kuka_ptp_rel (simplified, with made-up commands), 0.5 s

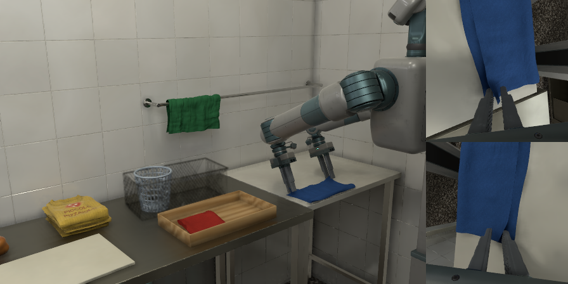R joints 69 23 -95 52 94 -91 -64, 623 -251 30, -44 -3 -90, 90 6 -44, 22. L joints 65 5 -86 49 89 -92 -43, 600 26 30, -44 -3 -90, -90 -5 44, 16. Torso joints 932. Base. Camera -764 1295 710, 83 -51 -24, -53 -85 -2

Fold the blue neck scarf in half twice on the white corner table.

R: PTP_REL {A1 0.98, A2 0.53, A3 0.28, A4 1.39, A5 -0.07, A6 -0.81, A7 0.97}
R: GRIP(33.9)
L: PTP_REL {A1 0.89, A2 0.24, A3 0.46, A4 0.73, A5 0.33, A6 -1.06, A7 0.59}
L: GRIP(34.2)
